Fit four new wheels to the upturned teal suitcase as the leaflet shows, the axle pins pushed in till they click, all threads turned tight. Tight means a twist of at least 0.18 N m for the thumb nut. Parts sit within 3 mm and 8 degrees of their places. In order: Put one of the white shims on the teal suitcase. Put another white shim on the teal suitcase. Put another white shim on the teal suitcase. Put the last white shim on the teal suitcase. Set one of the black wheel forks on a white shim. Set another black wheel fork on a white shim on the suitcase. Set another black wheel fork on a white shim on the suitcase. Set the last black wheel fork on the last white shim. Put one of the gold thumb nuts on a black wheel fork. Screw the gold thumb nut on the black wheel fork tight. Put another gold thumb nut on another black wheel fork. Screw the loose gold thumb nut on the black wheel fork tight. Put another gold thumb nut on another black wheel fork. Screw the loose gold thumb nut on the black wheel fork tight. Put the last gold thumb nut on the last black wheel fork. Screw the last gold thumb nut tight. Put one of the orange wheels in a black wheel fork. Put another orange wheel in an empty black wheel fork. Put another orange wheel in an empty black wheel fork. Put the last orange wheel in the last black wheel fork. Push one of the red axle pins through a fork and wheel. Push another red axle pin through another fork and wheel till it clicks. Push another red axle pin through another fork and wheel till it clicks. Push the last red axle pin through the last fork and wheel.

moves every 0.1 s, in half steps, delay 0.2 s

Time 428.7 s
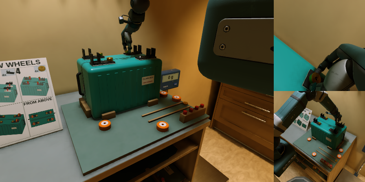C524 R487531454498600499460500591009t511529624i517562625m507545563e531421369

R507500502494532521500t511520493
R507500502495530523500
R506500500497530522500t513521493
R506500500498524518500
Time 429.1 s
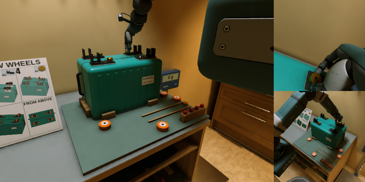C524 R487531454482598497480500598009t510529623i517562625m507545563e532420369

R504500501499514511500
hold
Rt514520493i501483494
hold
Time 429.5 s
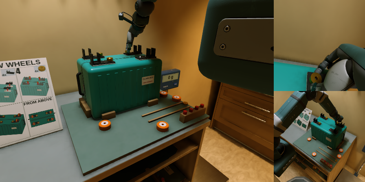C524 R487531454473596498491500600009t511529623i517563625m507545563e533420369

Rt508511497i500490497
Rt501501500i501499500
Rt500498500i501502500
Rt500496500i501504500
Rt501496500i501504500
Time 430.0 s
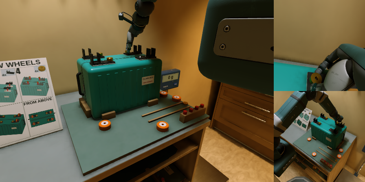C524 R487531454473596498491499600012t510528623i517564625m507545563e533420369

Ri500503500
Rt502498500m500499503
Rt503498500i499502500m500499507
R500500500501494496500t503499501i498502500m500499509
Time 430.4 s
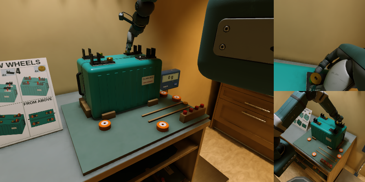C524 R487531454473596498492499600017t511524623i517568625m507544563e533420369

R498500501502484487500
R496498501502474480500t502500501m499500505
R496498499503470478500
R496500499505470477500
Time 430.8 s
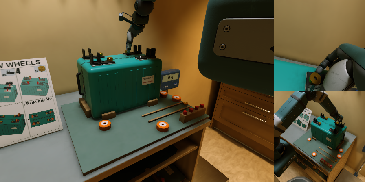C524 R487531454482598497481499598019t514523624i515570625m507543572e533420369

R496500499506470479500
R496500499507470478500
R495500497508470480500
R497500497510470480500
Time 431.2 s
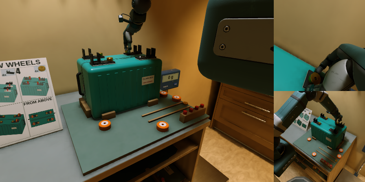C524 R487531454498600499460500592019t515523625i515570625m506543574e532421369

R497500497511470482500
R497500497513470481500
R497500497513470483500
R497500497513470483500
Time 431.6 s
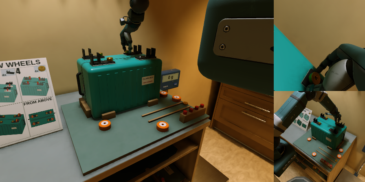C524 R487531454511599508441500580019t515523625i515570625m506543574e531421369

R497502497515470482500
R496502495518470483500
R498500494518472485500
R501500496515478489500
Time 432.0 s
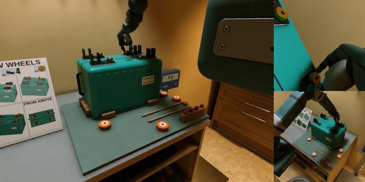C524 R487531454520595523424500566019t515523625i515570625m506543574e530420368

R499500498508488493500
hold
hold
hold
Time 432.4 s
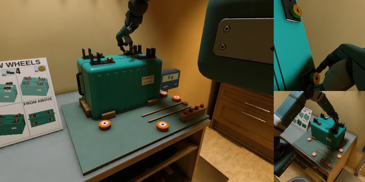C524 R487531453523592532418500557019t515523625i515570625m506543574e529419367

Rt500506500i500497500
hold
Ri500496500
Rt500500499i500496501
Ri500496500
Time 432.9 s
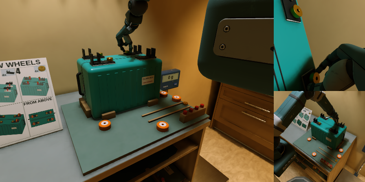C524 R487531453523592532418500558014t515527625i515568625m506543574e529419367

Ri500495500
Ri500498499
Rt501507499i501492498
Rt501510498i501489497m500500497
hold
Rm500500497
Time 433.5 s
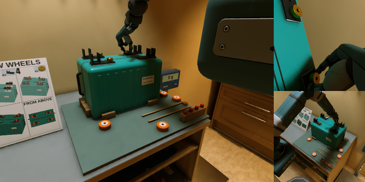C524 R486531453522592532418500558013t515527624i515565626m506543573e529419367

Rt501509498m500500497
Rt501511498i502490497m500500497
Rt501509498i502492498m500500497
R501500502497506503500i501492498m500500497
R501500502488516508500t501510498i501491498m500500497
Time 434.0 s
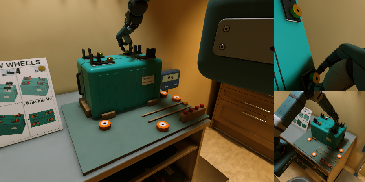C524 R487531453522592532418500558011t515527624i515563625m506543569e529419367

R501498504484524514500t501509498i501492498m500500497
R502498506482528517500m500500497
R504500505482530517500m500501498
R504500505485530518500
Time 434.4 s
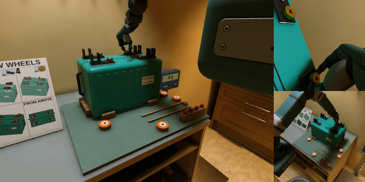C524 R487531453519596521426500567011t514527624i516563625m506544565e530420368

R503500503485530518500
R503500503487532519500
R503500503491526516500t503510498i501492498m500501499
hold
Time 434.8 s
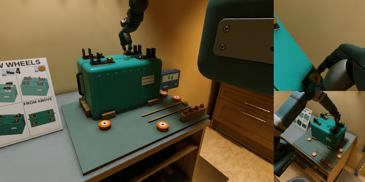C524 R487531454510599507443500582011t514528624i516563625m506544563e531421369

hold
R501500502500500500500t504512497i501490497
Rt504514496i501488496
R503500501497506503500t505518495i502485495
R503500501495518510500t505520494i503483494
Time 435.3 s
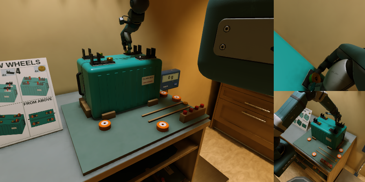C524 R487531454505600503450500587011t514528624i516562625m506545562e531421369

R505500503493526517500t505521493i503482493
R505500503492530520500
R505500503493532522500
R507500502494530521500t508521494
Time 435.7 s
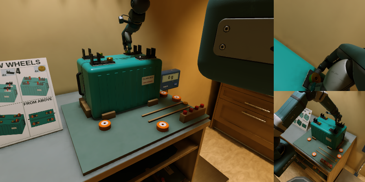C524 R487531454496600499462500593010t513529624i517562625m506545562e532421369

R506500500494530521500
R506500500495530523500
R506500500498524520500t511521494
R506500500499512511500
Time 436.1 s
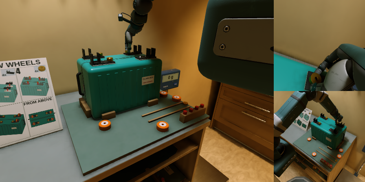C524 R487531454480598496483500599009t510529624i516562625m506545562e533420369

Rt513521494i502482494
hold
Rt514521493
hold
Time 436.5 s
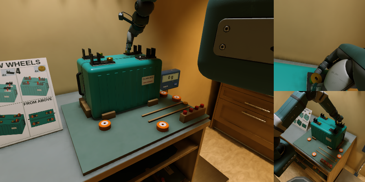C524 R487531454474596498491500600009t510530624i517563626m506545562e533420369

hold
R506502504500502500500
Rt515521493
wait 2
Rt508512497i500489497
Rt501501500i500499500
Rt500498500i500502500
Rt500496500i500504500
Rt502493500i500509500m500499502
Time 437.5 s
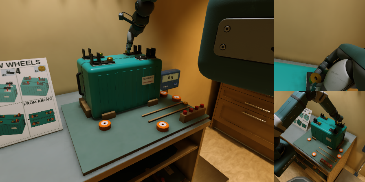C524 R487531454474596498491500600012t510528624i517563626m506545562e533420369

Rt503492500i499510499m500498507
Rt504496500i499509499m500499508
Ri499502499m500499507
Rt501501500i499499500m500500505
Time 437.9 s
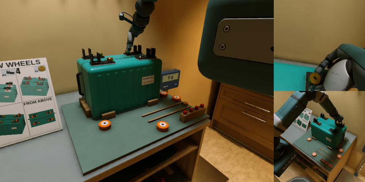C524 R488531454474596498492500600023t513520624i516572625m506544567e533420369

Rm500500504
hold
Rt500501500
hold
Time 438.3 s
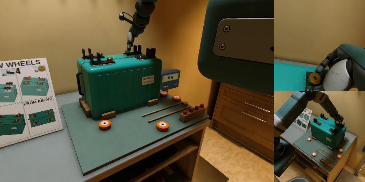C524 R488531454474596498492500600022t515521624i515573625m506543574e533420370

hold
hold
R497498499
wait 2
R499500498
R499500498500500500500
R501496497t500501500i500498500
R513466494t501506499i501494499
R526432485500502500500t500501500i500498500
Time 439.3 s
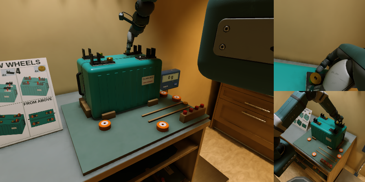C524 R487531454473596498492500600022t515521624i515573625m506543574e533419369

R549428471500506500500t501508499i501492499m500500499
R570444457500508500500t500498501i500501501m500500501
R584466455499510498500t500506499i500494499m500500499
R592482454499510498500t499496501i499504501m500500501
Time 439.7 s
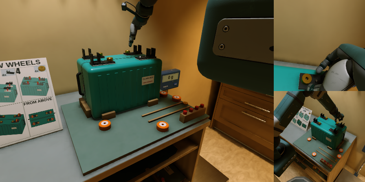C524 R495519449473596499495499600014t515526623i516567625m506543573e539407362

R594498453499512498500
R595510455499512498500
R592524458499514498500t500498500
R590536461499514498500
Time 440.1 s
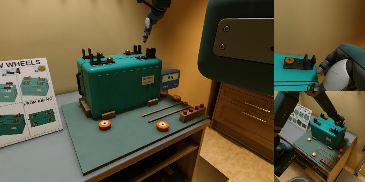C524 R514516440474597502503499600018t515524624i515570626m506543574e548399356

R587550464499514498500
R583560470499514498500
R578568474499514498500
R574572475499512498500
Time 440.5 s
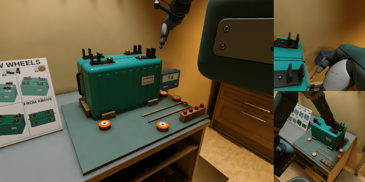C524 R532525432475597504513499599019t515523624i515571626m506543574e553400358

R570576476499512498500
R566580478499512498500
R563584481499512498500
R562586483497512499500
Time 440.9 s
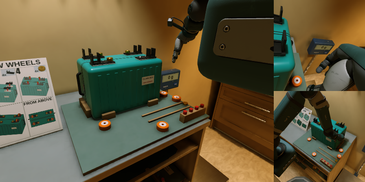C524 R547540427477597506522499597019t515523624i515571626m506543574e559409367

R558588485499512498500
R554590484499510498500
R545590485499510498500
R538590487499508498500
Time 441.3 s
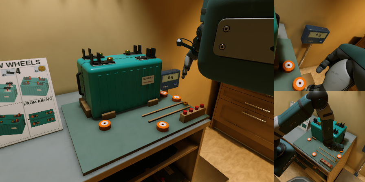C524 R559559424479597507530500595019t515523624i515571626m506543574e565424378

R527584491499506498500
R518572496
R509544497
R504516499
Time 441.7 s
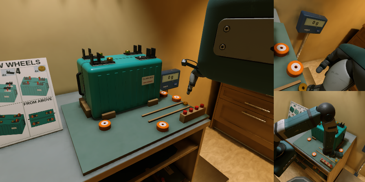C524 R565577422479598507535500594019t515523624i515571626m506543574e569440385

hold
hold
R491518503500498500500
R481536506500496500500
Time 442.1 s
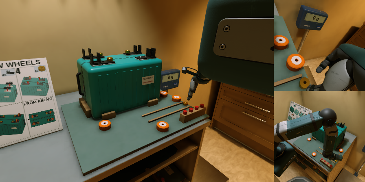C524 R566581421480598508535500594019t515523624i515571626m506543574e570442385

R483540506
R492532503
R500524500
R500520500
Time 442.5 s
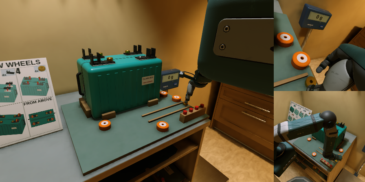C524 R563587422479598507533500594019t515523624i515571626m506543574e568449387

hold
R500504500500500500500
hold
hold
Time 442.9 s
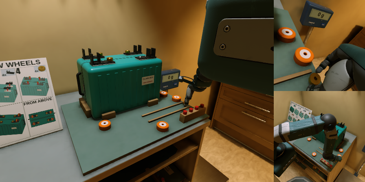C524 R563591423479598507533500594019t515523624i515571626m506543574e568452387

Rt500505500i500494500
hold
Ri500494500
Rt500504500i500494500
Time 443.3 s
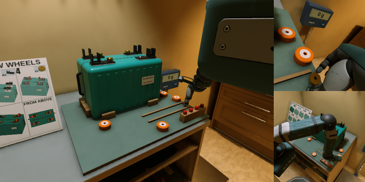C524 R563591422479598507533500594016t515525624i515568626m506543574e568452387

Rt500504500i500494500
Rt500501500i500497499
Rt501506498i501493497m500500498
Rt501512497i502489496m500500497
